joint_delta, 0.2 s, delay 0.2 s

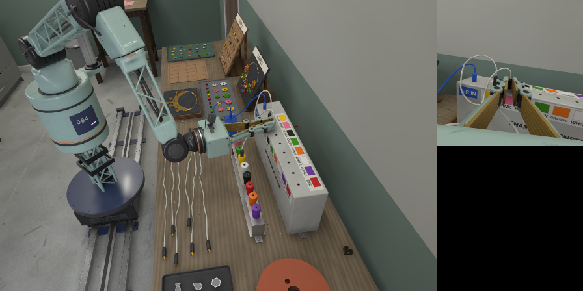R joints 1 62 97 120 78 19, 1022 268 210, 55 84 -1, 84 -55 -1, 11. Torso joints 140. Camera 1434 -450 844, -51 55 -66, 77 63 -7

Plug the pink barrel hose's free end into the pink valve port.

R500500499500501501518
